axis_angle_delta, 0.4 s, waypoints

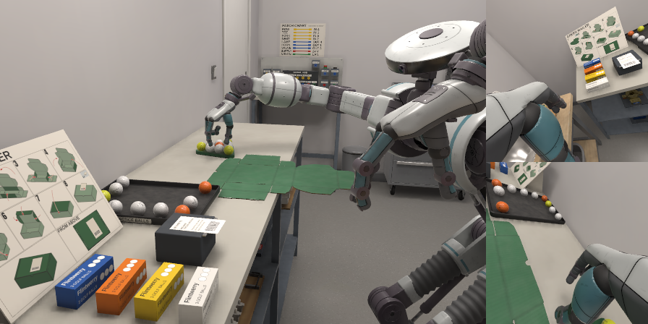R 658 -635 90, 0 0 -100, 95 30 0, 31, tips 21 22 153, 22 93 155, 9 55 93. L 518 521 277, 0 0 -100, -100 0 0, 119, tips 21 14 152, 30 -130 154, 6 -130 154. Base. Camera 862 1070 494, -17 -95 -28, -98 18 1

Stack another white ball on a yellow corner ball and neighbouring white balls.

right position: 8.9 12.6 1.4; rotation: -0.03 -0.04 -1.00 2.4; gripper: 3.1; thumb: 0.0 -0.1 0.0; index: 0.0 0.0 0.0; middle: 0.0 0.0 -0.1
left position: 0.0 0.0 0.0; rotation: -0.95 -0.32 0.00 0.1
base: 0.0 0.0 0.0
